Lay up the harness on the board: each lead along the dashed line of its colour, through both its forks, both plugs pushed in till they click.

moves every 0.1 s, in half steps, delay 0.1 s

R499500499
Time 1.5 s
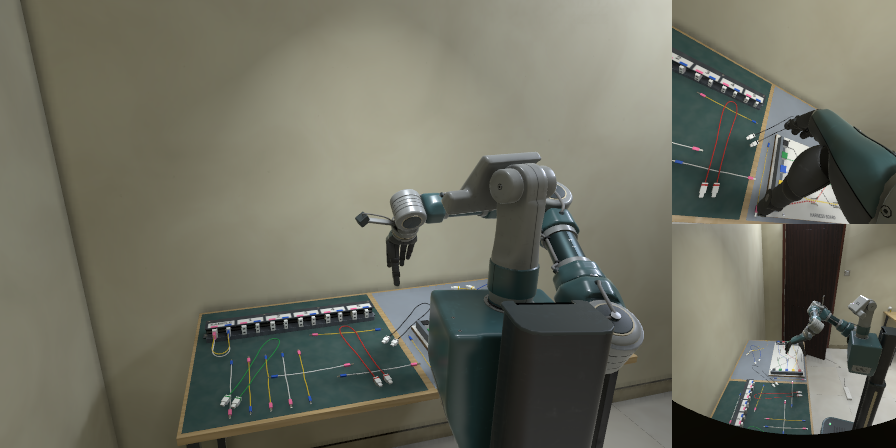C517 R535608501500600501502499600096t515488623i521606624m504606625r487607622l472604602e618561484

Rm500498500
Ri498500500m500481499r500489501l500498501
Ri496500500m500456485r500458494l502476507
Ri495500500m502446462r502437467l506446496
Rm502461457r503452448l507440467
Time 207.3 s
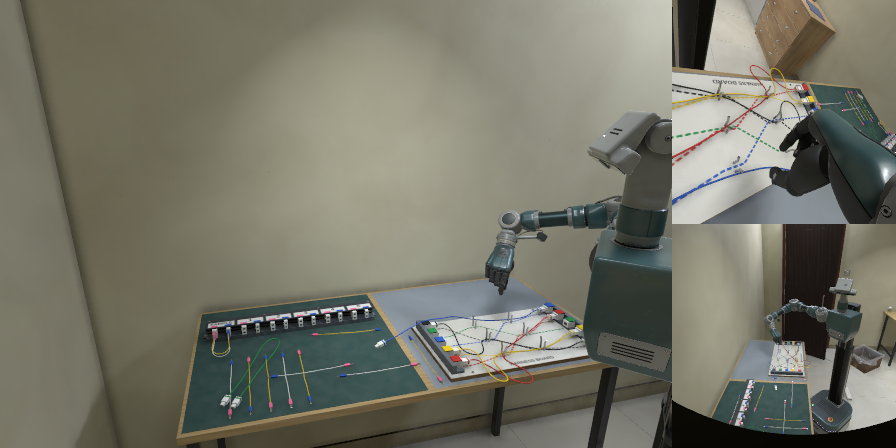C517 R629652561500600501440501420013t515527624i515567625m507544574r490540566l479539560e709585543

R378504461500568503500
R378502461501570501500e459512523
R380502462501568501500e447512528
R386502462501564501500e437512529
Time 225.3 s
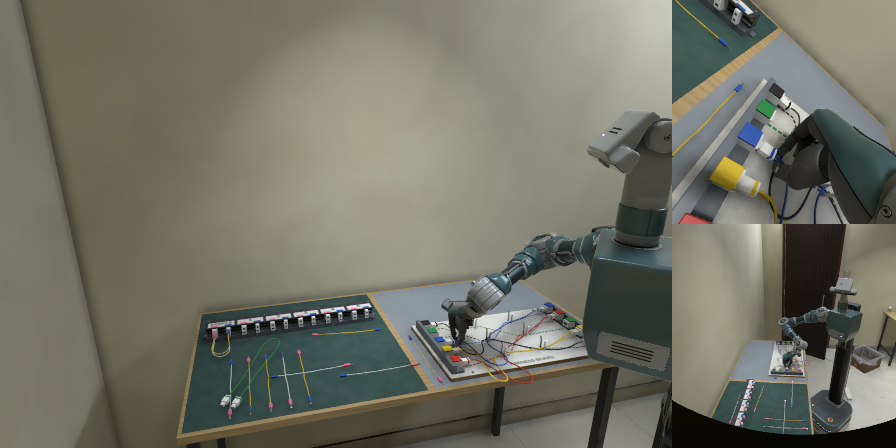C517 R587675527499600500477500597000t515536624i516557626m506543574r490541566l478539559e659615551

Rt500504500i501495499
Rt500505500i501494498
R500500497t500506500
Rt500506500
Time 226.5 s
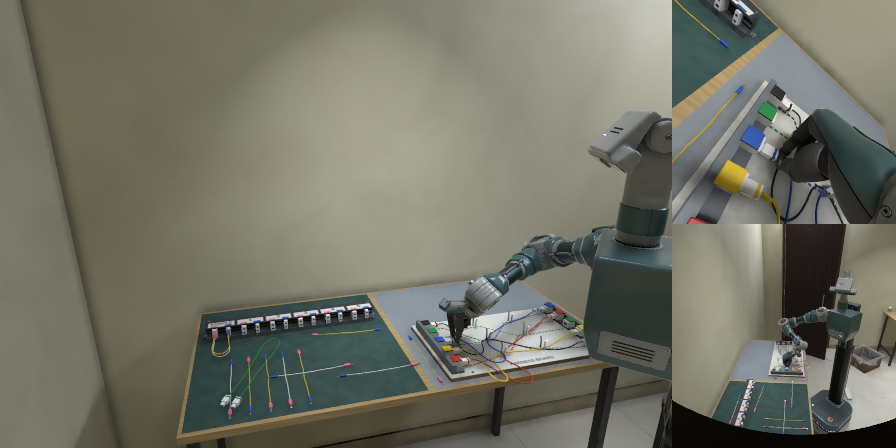C517 R586674527500600500478500598000t513543624i517551625m506543569r490541561l479539556e657616551

Rm500500497r500501497l500500498
Rm500500497l500501498
Rr500501498
Rm500501498l500501499
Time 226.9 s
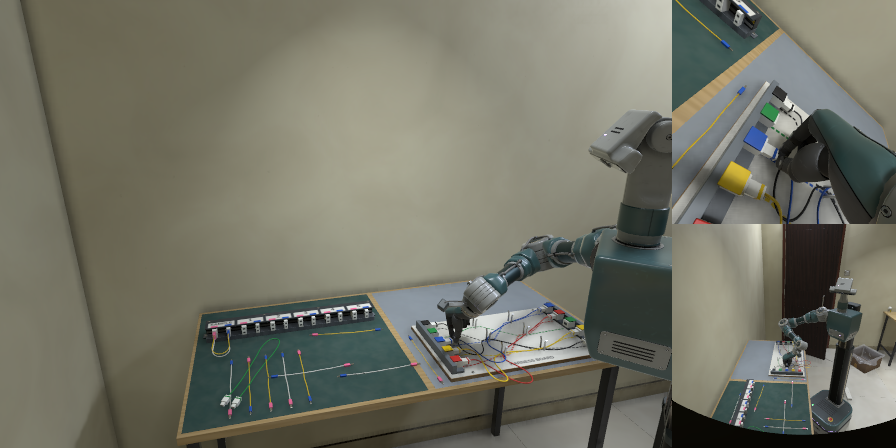C517 R585674526501600500478500598000t512544624i517551625m507543565r490541558l479540553e656617550

Rr500501498l500501499
R485496492m500501499
R482496492m500501499r499501499l500501499
R481494490
Rt506526487i505473486l500501500
R486496494t505516492i503482491m500499503r500500502l500499501
R495498497t504498499i500500498m500498507r500498506l501498505
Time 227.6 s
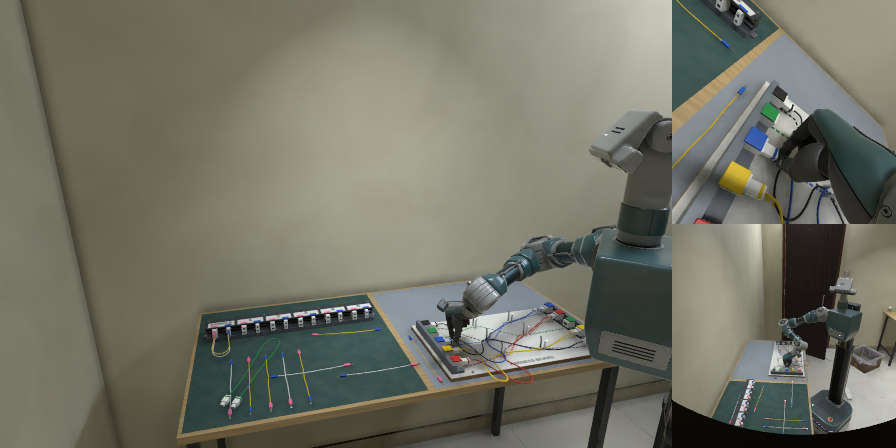C517 R585674526501600501479500598000t512544624i517551625m506545563r490542556l478542551e655617550

R499500499t503485501i498513500m500499507e514488506
R501500499t503483501i497515500m500500506r500499507l501499506
R501498501t501488501i498516500m500500505
R503496500i499510500r500500502l500499502
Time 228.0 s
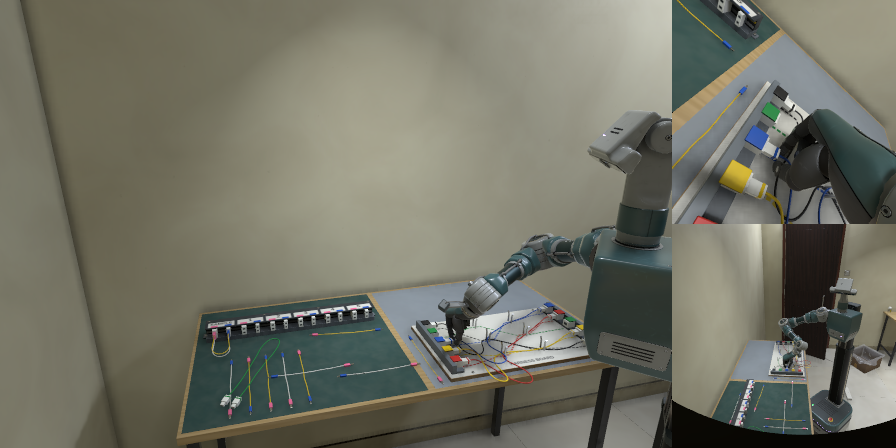C517 R585675526500600500478500597000t514536624i516559625m507544570r490541562l479539556e656616551

R504488499i500502500r500500501l500500501
R503478497i500497500r500500501l500500501
R500454497i500496500
R500432497
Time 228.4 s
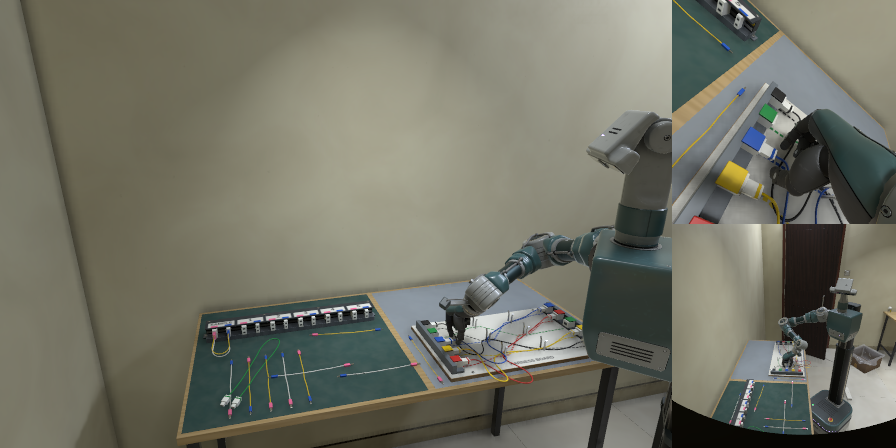C517 R585673526499600500477500597014t515527624i515569625m507543574r490540565l478539559e657615551

R500414497
R500412497
R500428497e495466510
R500450497
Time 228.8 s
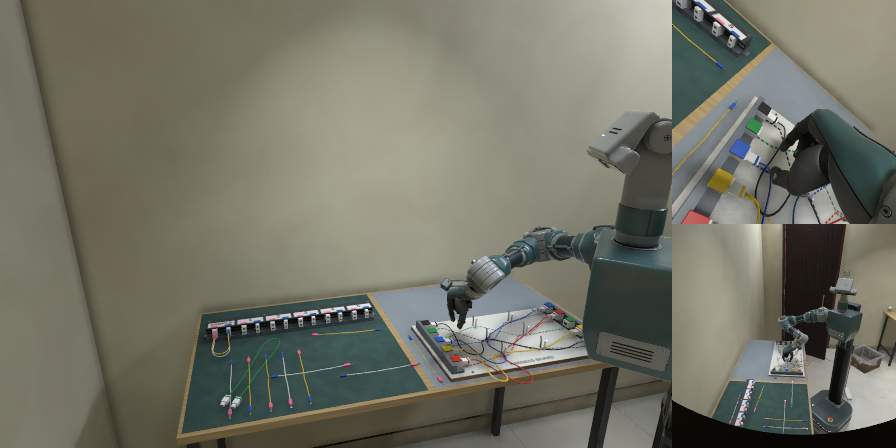C517 R585657527499600500478500597013t515527624i515567625m507543574r490540566l478539560e657610553

R501474499
hold
R500500497
hold
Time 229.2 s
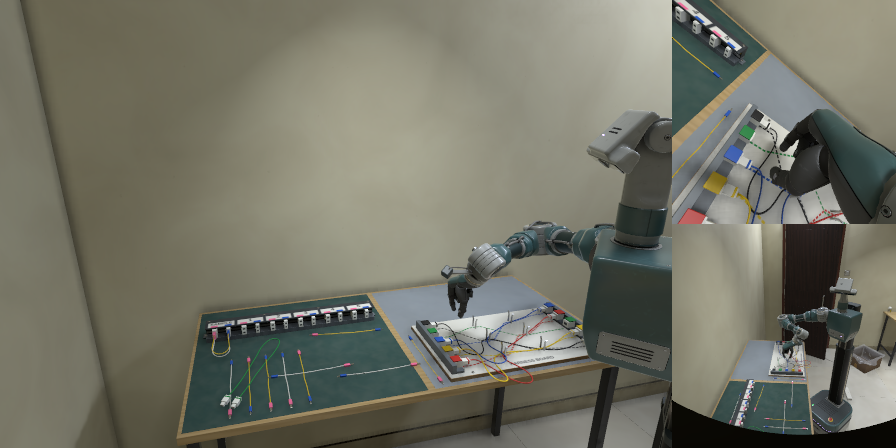C517 R586650527499600500478500597013t515527624i515567625m507543574r490540566l478539560e656606554

hold
hold
B501501500
B506505505
B515514514
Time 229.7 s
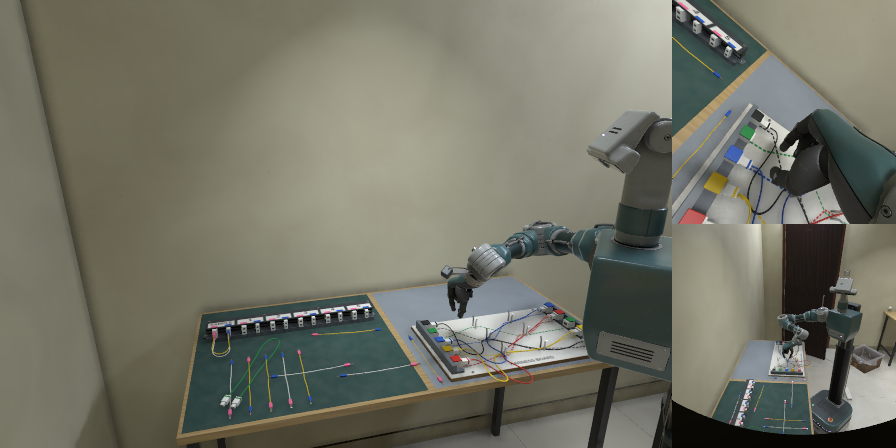C517 R585651527499600500478500597013t515527624i515567625m507543574r490540566l478539560e656606554

B526524525
B536534533
B544541540
B547545543
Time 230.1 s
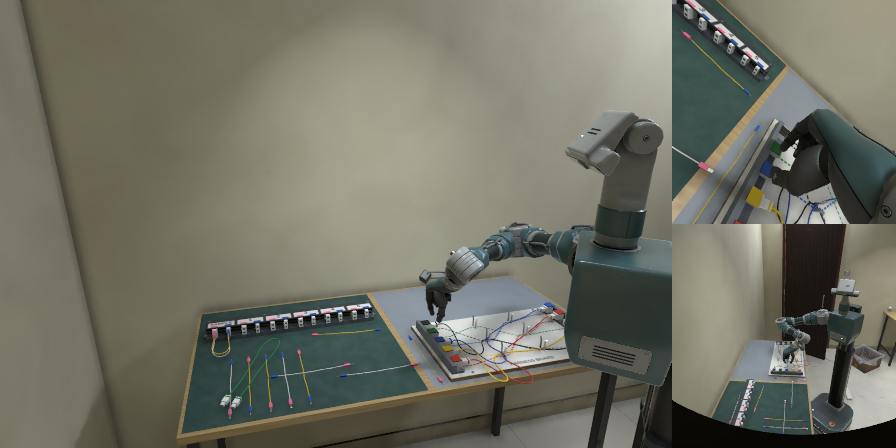C517 R568651521499600500472500596013t515527624i515567625m507543574r490540566l478539560e636606552

B548545544
B545543542
B540538538
B532531531
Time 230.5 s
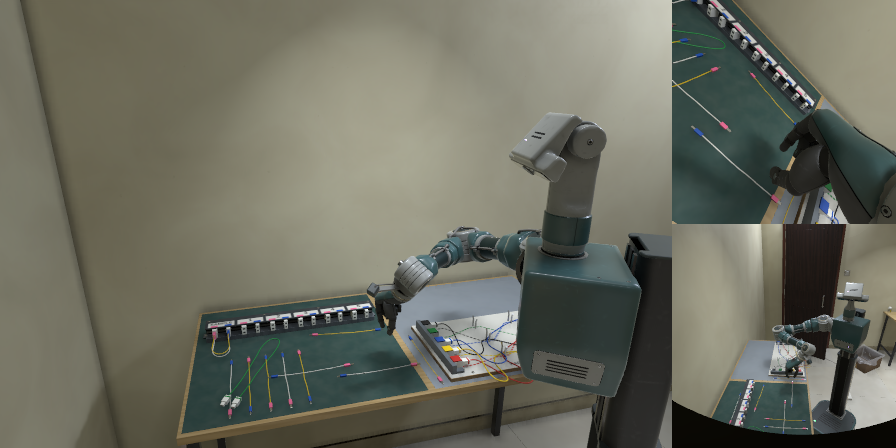C517 R527651504500600500459500591013t515527624i515567625m507543574r490540566l478539560e595606545

B523522522
B512511512
hold
hold
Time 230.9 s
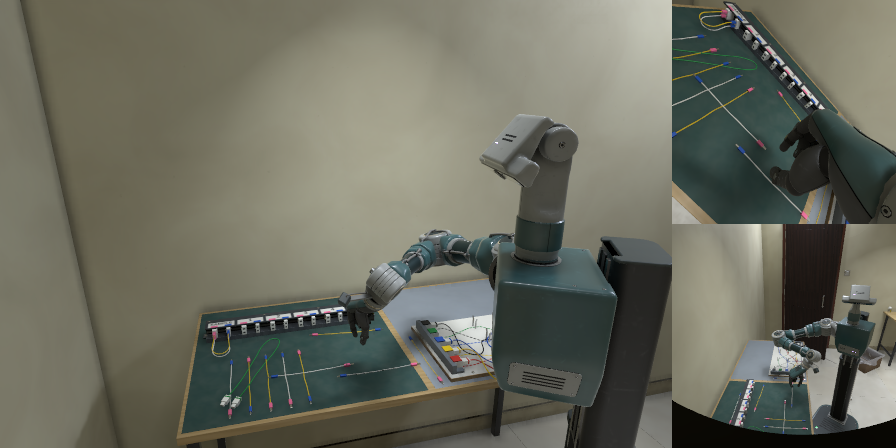C517 R512651495500600500454500589013t515527624i515567625m507543574r490540566l478539560e574606539

hold
hold
hold
hold
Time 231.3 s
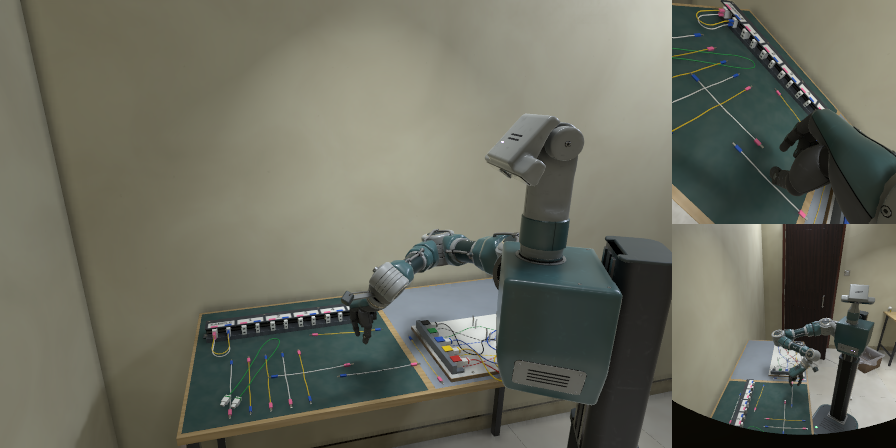C517 R513651495499600500454500589013t515527624i515567625m507543574r490540566l478539560e574606539

hold
hold
R500498497
R486500494500496500500
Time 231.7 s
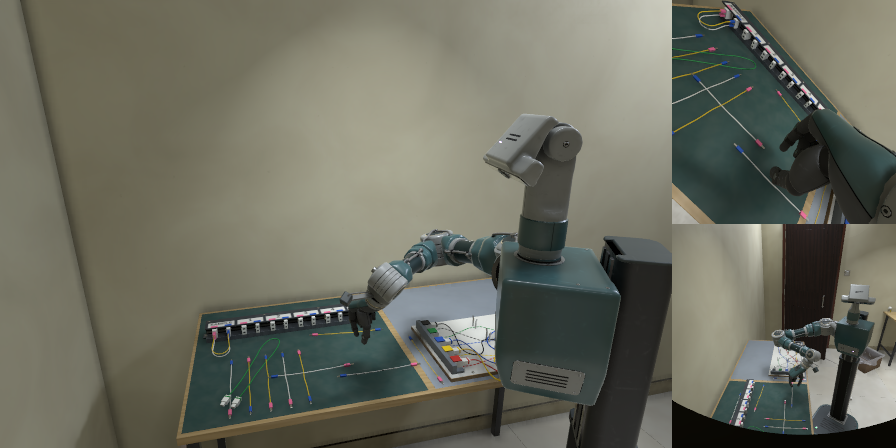C517 R512651495499600500454500589013t515527624i515567625m507543574r490540566l478539560e574606539

R467500487500490500500
R436502479500480500500
R411502472500470500500
R390504466501464501500
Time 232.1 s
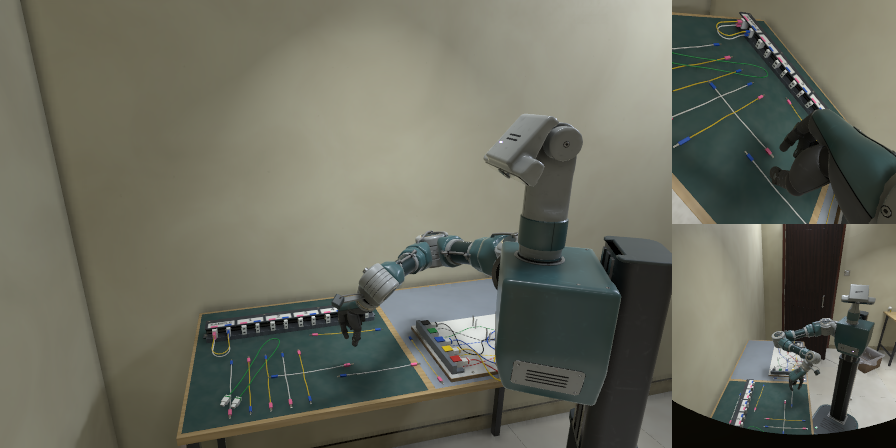C517 R506651493500600500448500586013t515527624i515567625m507543574r490540566l478539560e570607537

R383504465501462501500e439492471
R382502463501462501500
R380500464499462501500
R382502463499464501500
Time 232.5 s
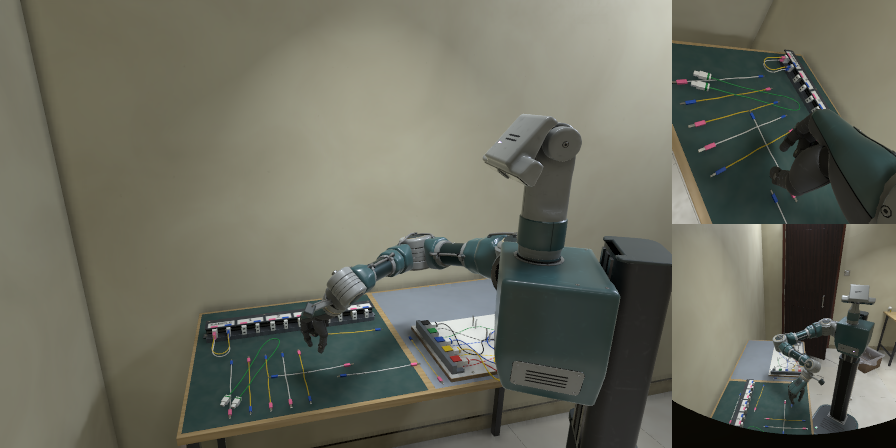C517 R483652487500600501428500570013t515527624i515567625m507543574r490540566l478539560e557606531

R380504464500464503500e442496455
R385508463500464503500e442494453
R390514466500466503500e444496448
R403526469500470503500
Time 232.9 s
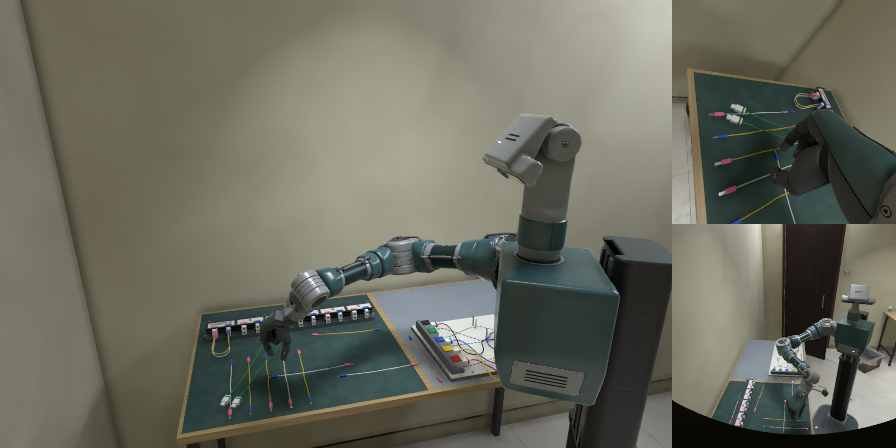C517 R459653480500600500413500550013t515527624i515567625m507543574r490540566l478539560e545605522

R412536473500472503500
R426548477500474503500
R440550481500476503500
R460542485501482501500
